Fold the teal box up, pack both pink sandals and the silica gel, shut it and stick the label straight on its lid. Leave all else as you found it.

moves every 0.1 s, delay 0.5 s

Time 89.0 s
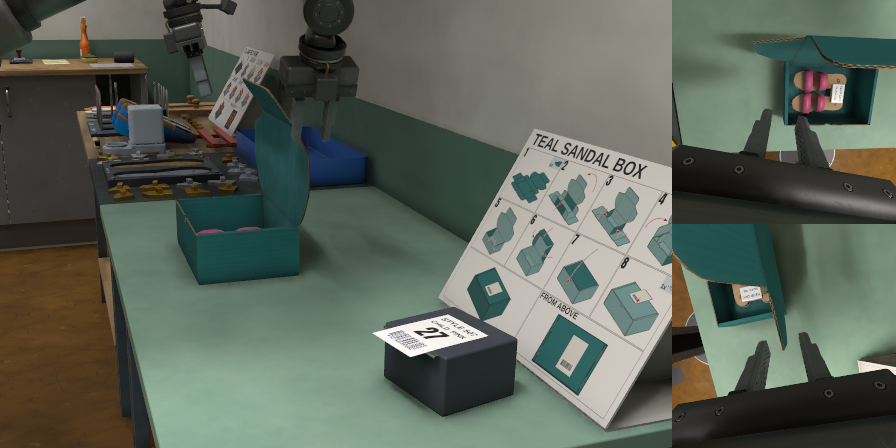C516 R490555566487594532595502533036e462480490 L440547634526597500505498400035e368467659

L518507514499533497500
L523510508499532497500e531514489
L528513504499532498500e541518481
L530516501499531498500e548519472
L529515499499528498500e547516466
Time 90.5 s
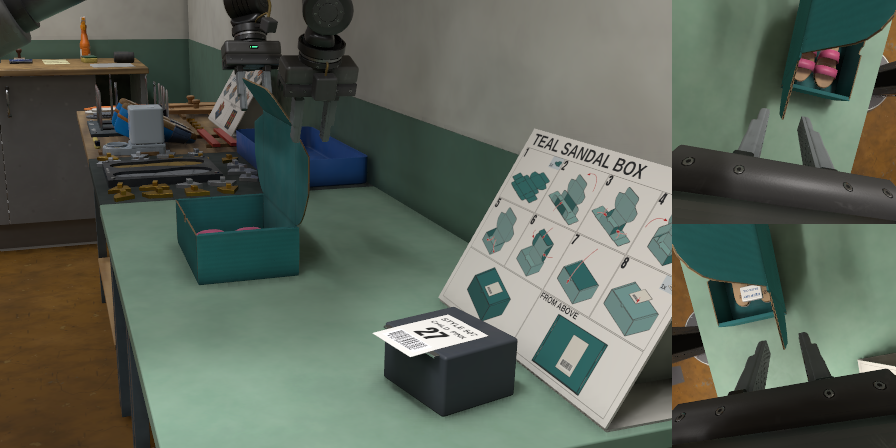C516 R489555566488594532595501532036e462480490 L460555650510594467405499468036e390483651

hold
hold
R498510500500501499500 L502510493501501499500
R495520501 L504519488
R495524503500501499500 L504523488500501499500
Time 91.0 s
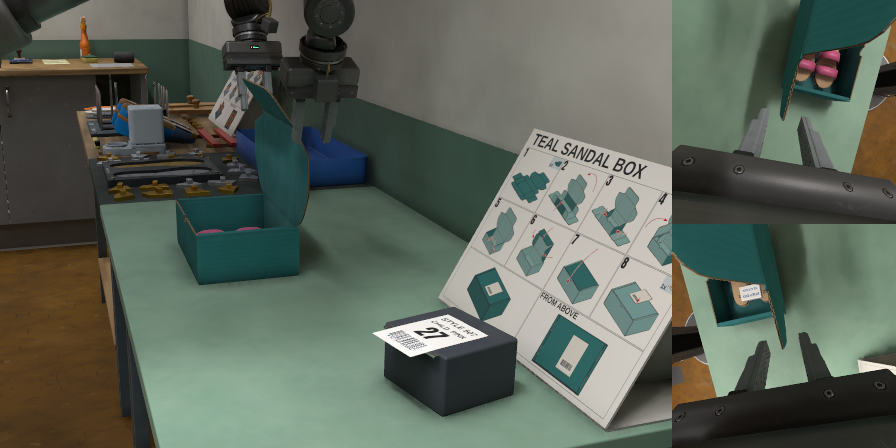C516 R490556566488594532595501532036e462480490 L461556650510594467405499468036e390483651

R498521505500501500464 L504520491500501500464
R499512504 L501513496500500500500
hold
hold
hold
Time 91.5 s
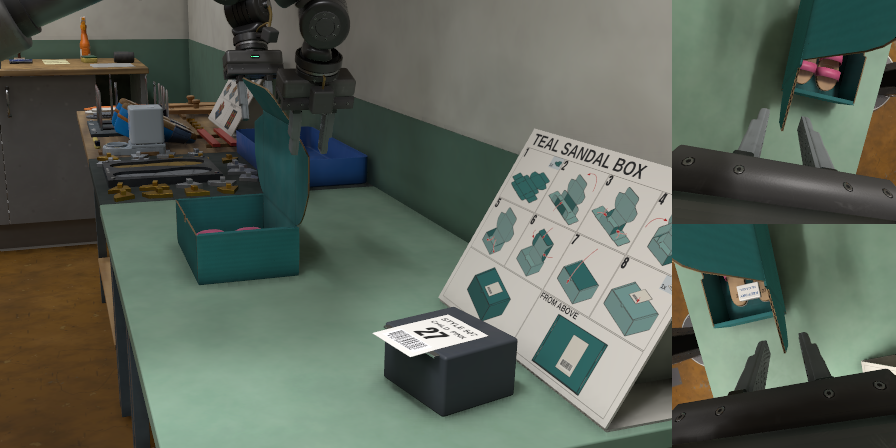C516 R488561566489594532595501532036e463482489 L462561647510594468405500469036e390485652

hold
R500499500500501500500 L500500500500499500500
R496499499500508500500 L497500498500491500500
R492499498500517500500 L492500497500483500500
R488499499501524499500 L489500494500476499500
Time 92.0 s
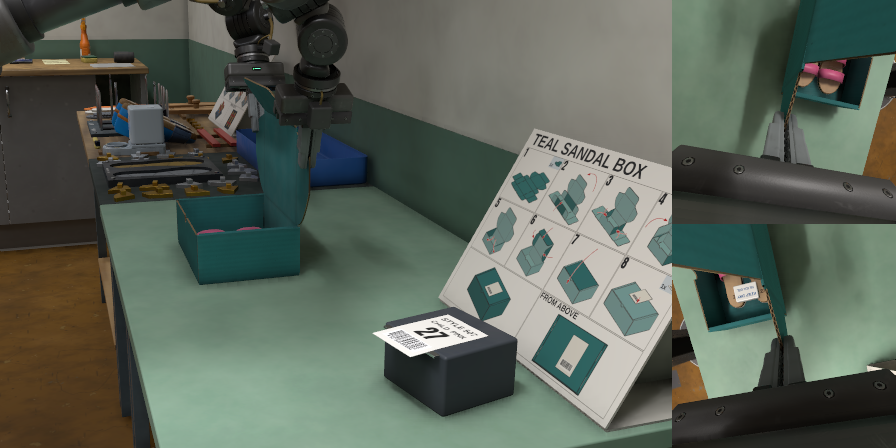C516 R488566567489594532595501531002e465486490 L462565645511594467405500469002e391488653

R485499499501529499500 L487500493500472499500
R484499501501531499500 L487500490499469499500
R483500502501532499500 L487501489499467498500
R483501504502533498500e496493512 L488502487499468497500
R482501505502533497500 L488502486499468496500
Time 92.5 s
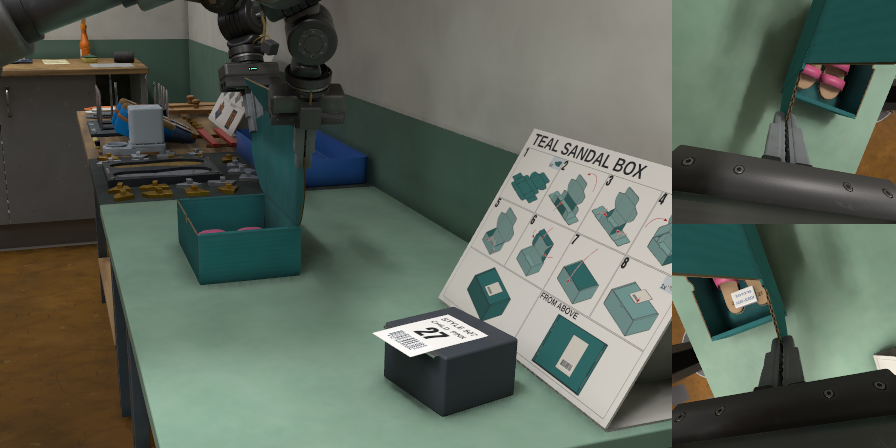C516 R486566567495594534599500514002e465486487 L461565644516594470412500453002e387488658

R483502507503532497500 L489502485499468496500
R484503508503532497500 L491503485499468496500
R485503509504533497500 L494504483498467495500
R486503510505532497500 L495504483498468495500e517493486
R487504511505530497500e480490544 L496504484498470494500e520491482
